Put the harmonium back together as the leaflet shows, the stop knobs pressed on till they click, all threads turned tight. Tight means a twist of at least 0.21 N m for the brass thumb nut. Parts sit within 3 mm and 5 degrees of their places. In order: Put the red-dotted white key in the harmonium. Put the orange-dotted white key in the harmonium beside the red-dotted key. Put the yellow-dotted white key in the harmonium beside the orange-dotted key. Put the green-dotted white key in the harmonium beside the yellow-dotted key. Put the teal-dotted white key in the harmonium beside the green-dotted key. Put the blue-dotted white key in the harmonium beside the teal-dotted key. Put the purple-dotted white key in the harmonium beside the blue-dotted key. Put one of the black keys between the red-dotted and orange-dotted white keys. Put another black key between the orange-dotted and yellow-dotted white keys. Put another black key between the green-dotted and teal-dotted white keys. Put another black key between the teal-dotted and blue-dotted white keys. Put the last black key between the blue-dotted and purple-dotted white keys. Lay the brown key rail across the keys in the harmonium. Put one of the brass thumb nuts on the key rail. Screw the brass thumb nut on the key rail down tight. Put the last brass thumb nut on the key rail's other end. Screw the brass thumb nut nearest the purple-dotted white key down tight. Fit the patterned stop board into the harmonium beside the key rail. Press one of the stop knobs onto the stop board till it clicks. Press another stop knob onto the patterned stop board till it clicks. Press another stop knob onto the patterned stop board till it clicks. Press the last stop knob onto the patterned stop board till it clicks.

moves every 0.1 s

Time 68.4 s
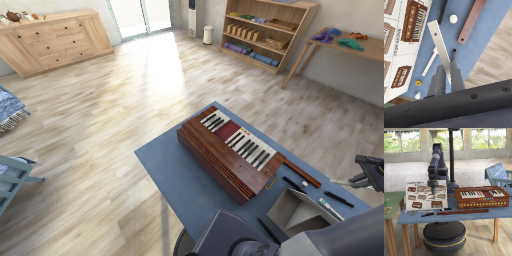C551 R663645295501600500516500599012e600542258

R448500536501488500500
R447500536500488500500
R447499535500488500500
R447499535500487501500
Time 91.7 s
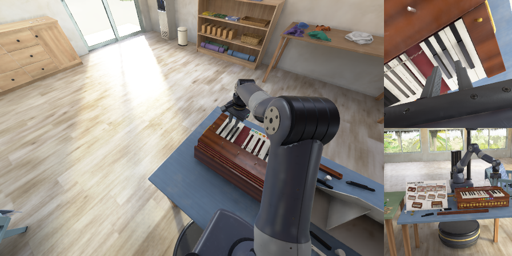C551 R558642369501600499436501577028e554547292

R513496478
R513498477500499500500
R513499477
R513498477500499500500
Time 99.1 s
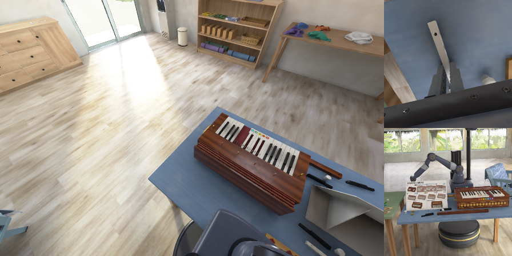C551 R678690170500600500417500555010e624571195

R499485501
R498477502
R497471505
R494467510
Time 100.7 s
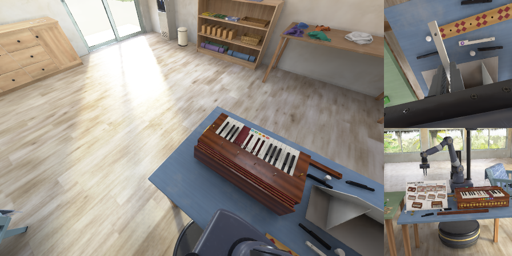C551 R658619208501600500418501557010e583528223

R474474549
R472484553
R471493554
R471498555
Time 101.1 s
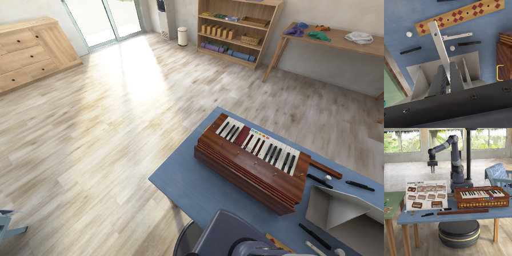C551 R645613231500600499418501558010e568523229

R471499555501501500500
R472500554
R471500555
R472500555
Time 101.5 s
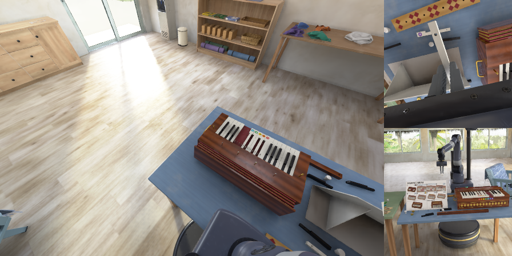C551 R633613255501600499419501558010e558522231

R472500555
R471501555
R471501555501501501500
R471500556
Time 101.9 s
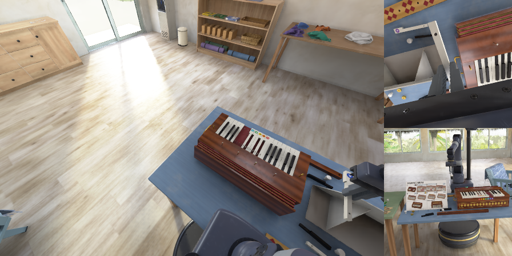C551 R620613278500600499419501559010e556522233

R472500556
R471500557501500500500
R472500555
R472500555
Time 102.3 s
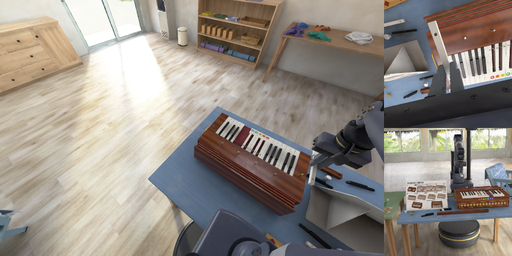C551 R608613302501600499419501559010e559523238

R472501555501501501500
R471501557
R471501556
R471504555
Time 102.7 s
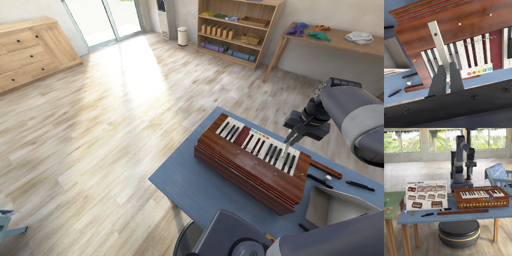C551 R595613325500600499420501560010e562525251

R472509554
R474517552501501500500
R476526548
R479535542
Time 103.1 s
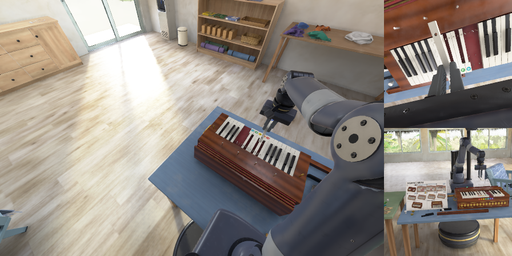C551 R584622346501600499420501560010e563531268

R482543536
R485545530501501500500
R487544526
R490540521
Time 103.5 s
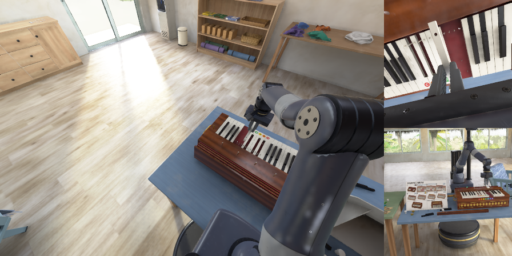C551 R577641359501600500421501561010e562541284

R493533516
R496527510
R498521504
R499514501
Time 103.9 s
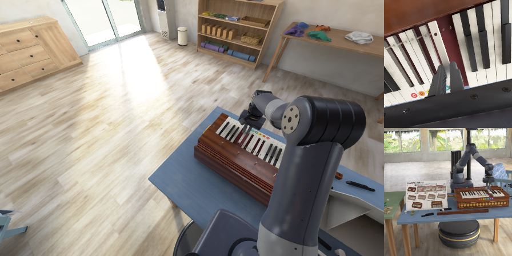C551 R575652363501600500421501561010e563547291

R500506499
hold
hold
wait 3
R501499498
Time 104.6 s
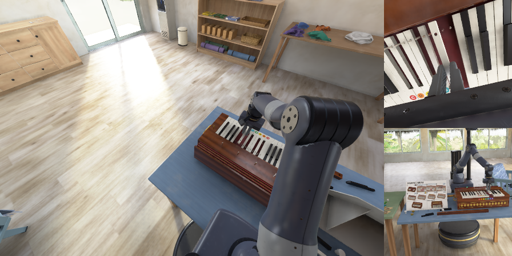C551 R575653363501600500421500561010e563548292

hold
R501499498
hold
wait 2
R500501498
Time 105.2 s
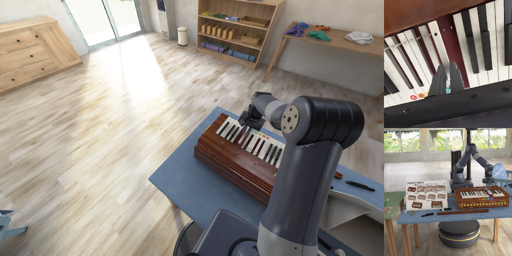C551 R576653362501600500421500561010e563548292

R501504498
R501505498500501500500
R501505498
R500504499
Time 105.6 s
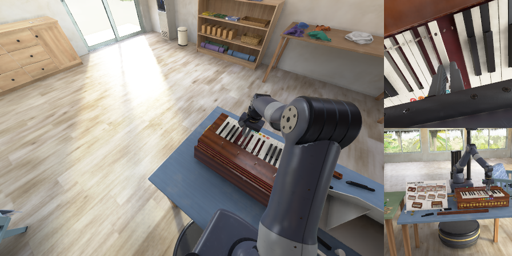C551 R576655362501600500422501562010e563549293

R500504499
R500504499
R500504498
R500504499
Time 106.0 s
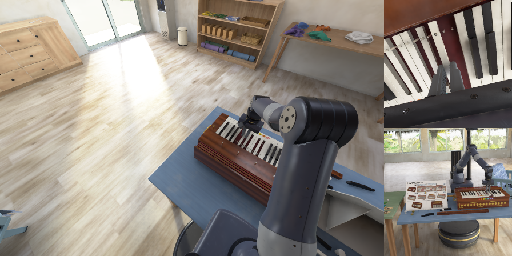C551 R576658362501600500422501562010e563550294

R500504499
R501504499
R501504499
R500505499
